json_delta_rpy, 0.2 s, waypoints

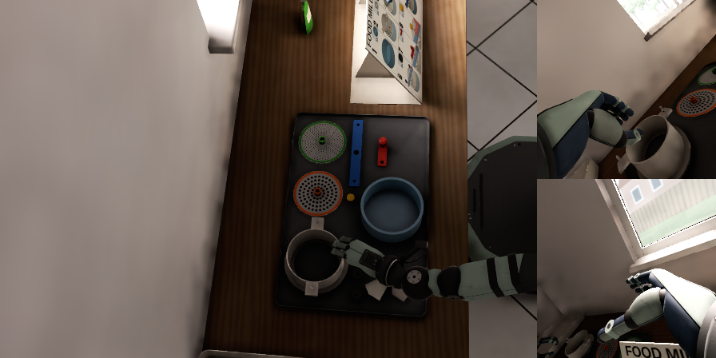R 554 -106 1154, 14 97 -20, 99 -12 8, 81, tips 13 -10 103, 18 89 104, 3 90 105, -11 90 102. L 568 432 937, 46 -34 -82, -80 25 -55, 26, tips 13 -20 104, 18 -58 105, 3 -60 105, -10 -59 102. Base. Camera 494 952 2463, 16 -40 -90, -99 -11 -13

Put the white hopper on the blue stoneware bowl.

{"right": {"position": {"x": -0.3, "y": -0.1, "z": 0.2}, "rotation": {"roll": 0.1, "pitch": 0.0, "yaw": 0.0}}, "left": {"position": {"x": 13.3, "y": 8.9, "z": -21.9}, "rotation": {"roll": 6.2, "pitch": 2.0, "yaw": -3.6}, "grip": 0.30, "thumb": {"thumb_x": 0.1, "thumb_y": 0.6, "thumb_z": -0.1}, "index": {"index_x": 0.0, "index_y": -0.7, "index_z": -0.1}, "middle": {"middle_x": 0.0, "middle_y": 1.4, "middle_z": -0.2}, "ring": {"ring_x": 0.0, "ring_y": -0.1, "ring_z": 0.0}}, "base": {"forward": 0.0, "left": 0.2, "turn_left": 0.0}}
